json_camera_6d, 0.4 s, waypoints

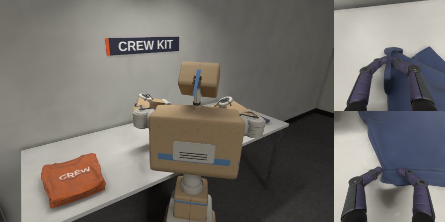R 131 264 1529, -21 66 72, 90 -16 40, 35, tips 0 -25 146, 0 26 146. L -90 129 1742, -32 47 82, 88 -18 44, 0, tips 0 8 146, 0 -9 147. Base. Camera 1633, 1 -93 -37
{"right": {"position": [0.131, 0.264, 1.529], "rotation": [-0.384, -0.735, 0.560, 0.900, -0.162, 0.404], "gripper": 0.035, "thumb": [0.000, -0.025, 0.146], "index": [0.000, 0.026, 0.146]}, "left": {"position": [-0.090, 0.129, 1.742], "rotation": [-0.352, -0.865, 0.358, 0.881, -0.176, 0.440], "gripper": 0.000, "thumb": [0.000, 0.008, 0.146], "index": [0.000, -0.009, 0.147]}, "base": [0.000, 0.000, 0.000]}

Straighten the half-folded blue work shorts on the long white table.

{"right": {"position": [0.134, 0.265, 1.530], "rotation": [-0.383, -0.734, 0.561, 0.900, -0.160, 0.406], "gripper": 0.021, "thumb": [0.000, -0.017, 0.146], "index": [0.000, 0.021, 0.147]}, "left": {"position": [-0.090, 0.129, 1.742], "rotation": [-0.352, -0.865, 0.357, 0.881, -0.176, 0.440], "gripper": 0.000, "thumb": [0.000, -0.007, 0.139], "index": [0.000, 0.012, 0.136]}, "base": [0.000, 0.000, 0.000]}
